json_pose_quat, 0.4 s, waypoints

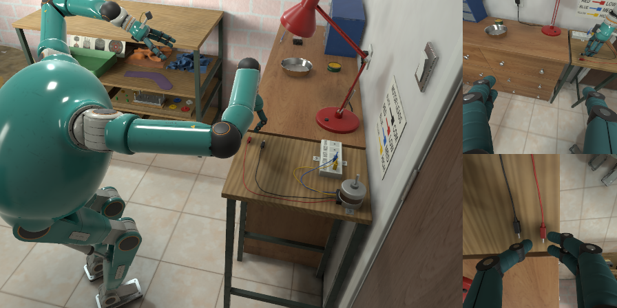R 576 -250 62, 12 1 -99, -67 74 -7, 22, tips 0 -20 145, 12 19 147, -12 19 147. L 460 164 217, 66 -50 -55, -59 -81 3, 126, tips 0 75 145, 12 -74 147, -12 -74 147. Base. Camera -45 -1071 797, 42 64 -64, 85 -53 3
{"right": {"position": [0.576, -0.250, 0.062], "rotation": [0.056, -0.358, 0.932, -0.016], "gripper": 0.022, "thumb": [0.000, -0.020, 0.145], "index": [0.012, 0.019, 0.147], "middle": [-0.012, 0.019, 0.147]}, "left": {"position": [0.460, 0.164, 0.217], "rotation": [0.159, 0.840, -0.267, 0.444], "gripper": 0.126, "thumb": [0.000, 0.075, 0.145], "index": [0.012, -0.074, 0.147], "middle": [-0.012, -0.074, 0.147]}, "base": [0.000, 0.000, 0.000]}

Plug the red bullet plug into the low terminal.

{"right": {"position": [0.574, -0.245, 0.044], "rotation": [0.059, -0.351, 0.934, -0.010], "thumb": [0.000, -0.020, 0.146]}}
